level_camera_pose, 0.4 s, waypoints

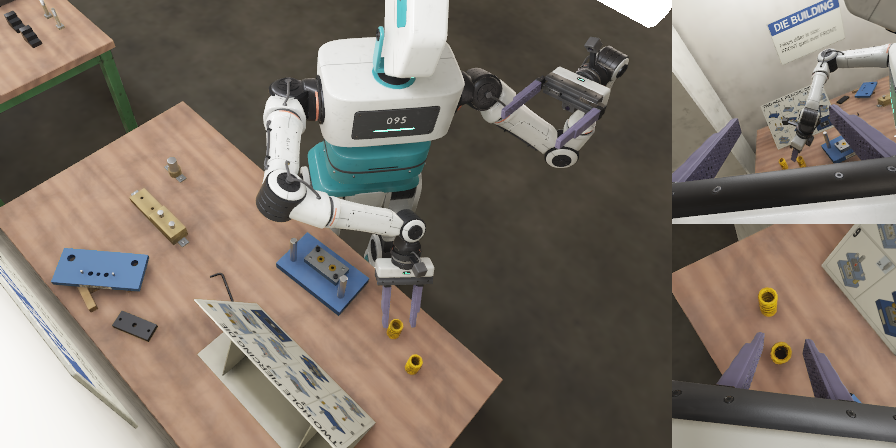R 239 1190 485, 3 85 -53, -100 0 -6, 57. L 475 792 770, -75 15 -64, -61 22 76, 128. Base. Camera 1283, 6 84 54, 100 -7 0
R560798371503585447400500494057 L619698443425515436439522576128 B500500500

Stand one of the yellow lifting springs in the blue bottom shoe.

R560810372
